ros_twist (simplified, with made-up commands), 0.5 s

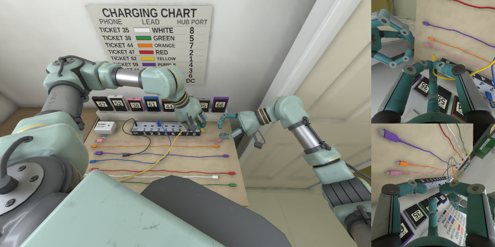R 469 66 117, -35 71 -62, -27 55 79, 28, tips 0 -22 133, 19 11 132, -19 10 132. L 441 149 153, 27 -37 -89, -89 27 -38, 0, tips 0 8 146, 7 -4 147, -8 -4 147. Base. Head 27 50. Camera 96 36 596, 57 29 -77, 45 -89 0

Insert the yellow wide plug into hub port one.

right_twist: {linear: {x: -0.040, y: -0.053, z: 0.032}, angular: {x: -0.48, y: -0.23, z: 0.00}}
right_gripper: {position: 0.028}
right_thumb: {thumb_x: 0.000, thumb_y: 0.000, thumb_z: 0.000}
right_index: {index_x: 0.000, index_y: 0.000, index_z: 0.000}
right_middle: {middle_x: 0.000, middle_y: 0.000, middle_z: 0.000}
left_twist: {linear: {x: -0.024, y: 0.185, z: 0.026}, angular: {x: 0.16, y: 0.30, z: 0.96}}
left_gripper: {position: 0.002}
left_thumb: {thumb_x: 0.000, thumb_y: 0.000, thumb_z: 0.000}
left_index: {index_x: 0.000, index_y: 0.000, index_z: 0.000}
left_middle: {middle_x: 0.000, middle_y: 0.000, middle_z: 0.000}
cmd_vel: {linear: {x: 0.000, y: 0.000}, angular: {z: 0.000}}
head: {pan: 0.00, tilt: 0.00}
